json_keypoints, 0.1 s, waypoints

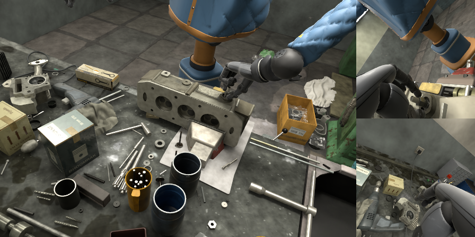R 525 80 366, 0 0 -100, 100 0 0, 96, tips 17 -13 122, 29 106 123, 6 107 125, -18 107 121. L 222 426 181, 26 -19 -95, 9 98 -17, 11, tips 16 -28 123, 25 -66 125, 6 -45 69, -13 -40 62. Camera 712 892 647, -42 -61 -68, -87 49 9
{"right": {"points": [525.0, 79.9, 485.7, 466.8, 79.6, 365.8, 582.8, 79.5, 365.6], "thumb": [16.8, -12.7, 121.9], "index": [29.1, 106.0, 123.5], "middle": [5.6, 107.0, 124.6], "ring": [-18.0, 106.8, 121.1]}, "left": {"points": [190.4, 448.8, 294.5, 223.6, 441.5, 178.4, 220.7, 411.4, 183.5], "thumb": [15.9, -28.2, 123.2], "index": [25.2, -66.2, 124.9], "middle": [5.6, -44.6, 68.8], "ring": [-13.2, -40.3, 62.1]}}

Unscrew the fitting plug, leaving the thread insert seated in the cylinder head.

{"right": {"points": [524.7, 79.1, 486.2, 466.7, 79.0, 366.2, 582.7, 78.9, 366.1]}, "left": {"points": [210.5, 459.0, 294.4, 232.0, 434.5, 177.9, 211.6, 412.0, 182.9], "thumb": [15.9, -27.9, 123.3], "index": [24.9, -65.9, 124.8], "middle": [5.6, -43.5, 74.4], "ring": [-13.2, -40.3, 66.1]}}
